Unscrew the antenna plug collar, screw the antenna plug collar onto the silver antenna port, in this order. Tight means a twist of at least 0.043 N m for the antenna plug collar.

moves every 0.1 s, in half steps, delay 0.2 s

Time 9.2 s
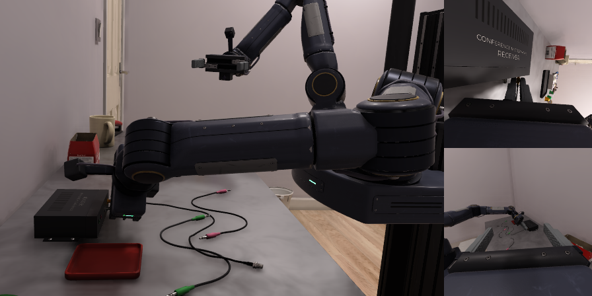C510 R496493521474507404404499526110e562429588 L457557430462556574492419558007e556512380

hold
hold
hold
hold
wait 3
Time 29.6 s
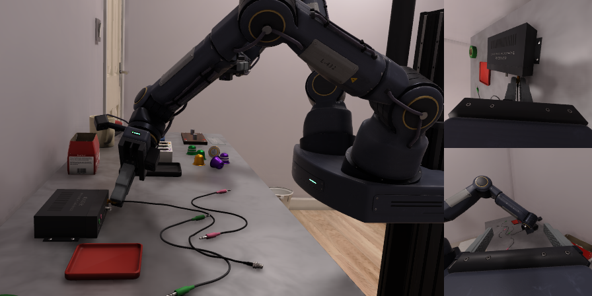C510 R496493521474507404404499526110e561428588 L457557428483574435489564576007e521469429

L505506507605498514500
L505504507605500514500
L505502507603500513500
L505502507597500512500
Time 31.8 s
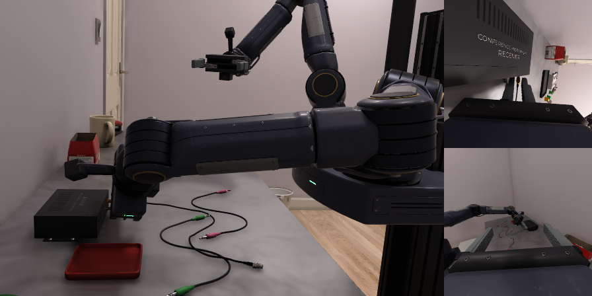C510 R496493521473507404404499527110e562429588 L457556430462556574492418557014e556512380

L504502502467502495500
L504502502440502490500
L504502500418500486500
L503500499402500485500
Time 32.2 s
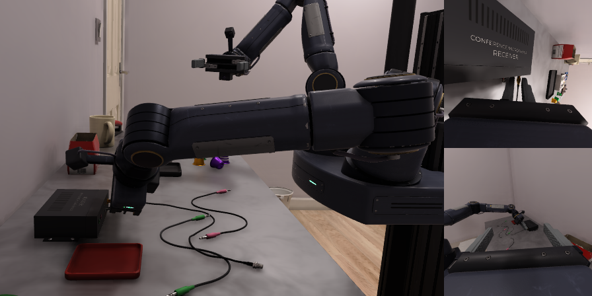C510 R496493521474507404404499527110e562429588 L457557430465568564490429570014e555506381

L502498496394500485500
L501498494392500484500
L502496492392500484500e406442641
L501494494394500485500e405486643
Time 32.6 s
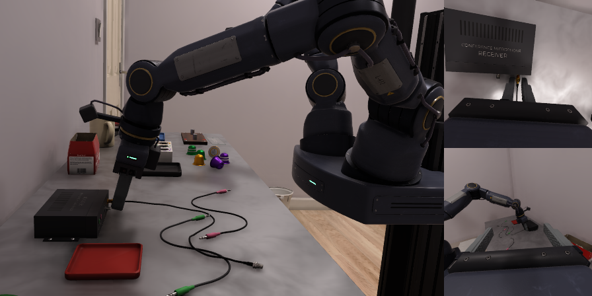C510 R496493521473507404404499527110e562429588 L457558429474597503486494599014e542475396

L502494496399500488500
L503494499411500490500
L503496499431500490500
L503498499456498494500
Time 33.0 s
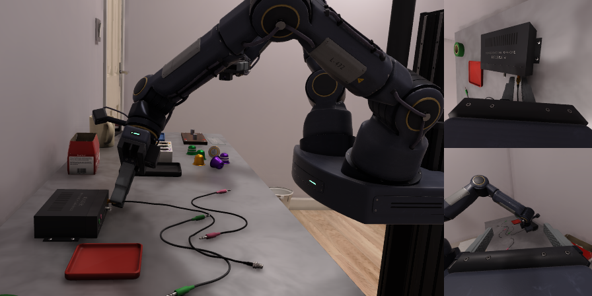C510 R496493521473507404404499527110e562429588 L457557428483575436489564576014e523468425

L502500501479498497500
hold
hold
hold
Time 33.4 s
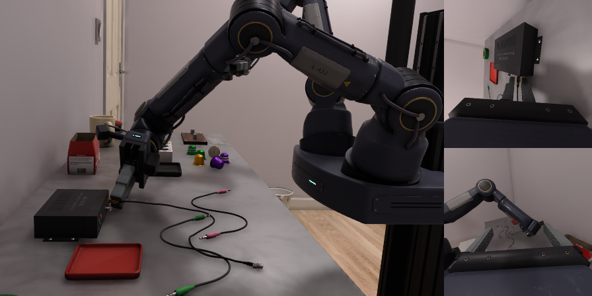C510 R496493521473507404404499527110e562429588 L457556428486555418492582557014e515475440

hold
L503500499500500500486
hold
hold
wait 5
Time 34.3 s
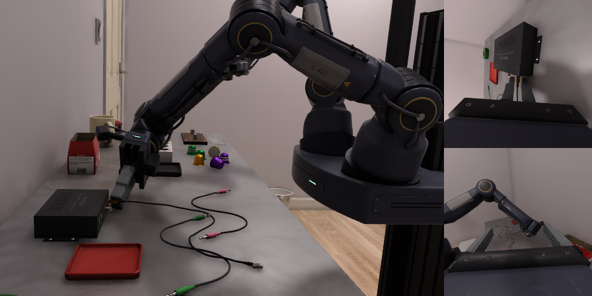C510 R496493521474507404404499526110e562429588 L457557428486555418492582557013e515475440

L503498499504500500500
L503500499522500504500
L502502501546500507500
L504504502572500509500
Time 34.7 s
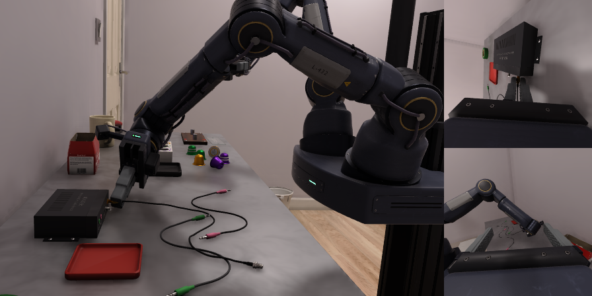C510 R496493521474507404404499526110e562429588 L457557428486558420492580559007e515475440

L504504502592500512500
L504506504600500514500
L504504504603500513500e591532357
L505504507605500514500
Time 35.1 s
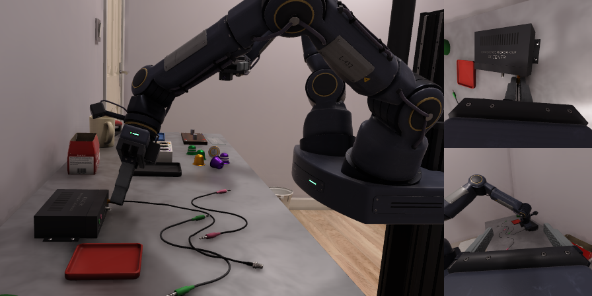C510 R496493521474507404404499526110e562429588 L457557428479591463487535593007e527467419

L505502507606498515500
L505502507601498512500
L506500505590500511500
L504498504575500510500
